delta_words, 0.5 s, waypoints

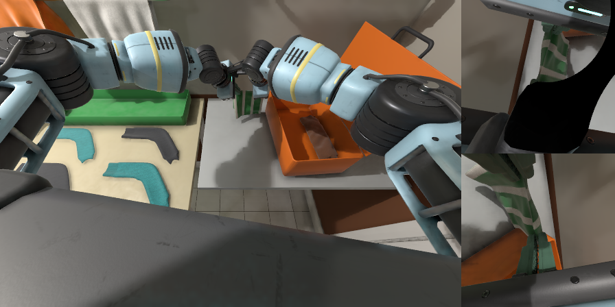R 119 376 534, 21 81 55, -2 -56 83, 4. L 25 376 535, 42 74 52, 1 57 -82, 2. Base. Head 9 57. Camera 1307, 0 84 54, 100 0 0

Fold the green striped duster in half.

R right 5 down 10 away 70 tipaway 13 close 4 L right 4 down 8 away 72 tipaway 13 close 2 B500500500 E500500
